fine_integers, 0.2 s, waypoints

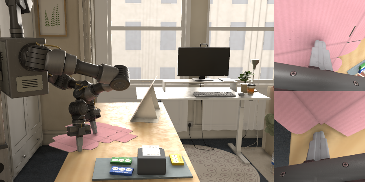R 248 -247 14, -8 -17 -98, 99 -9 -7, 0. L 429 -73 18, -4 -50 -87, 27 -84 47, 0. Base. Camera -328 -1518 603, 58 79 -20, 80 -59 0
24844,-24735,1413,22508,20686,-2699,0,42945,-7289,1824,26011,3485,-1535,0,0,0,0

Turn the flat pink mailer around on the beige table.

24303,-23469,1299,22481,20690,-2686,0,42942,-7322,1668,26010,3483,-1554,110,-1,0,0
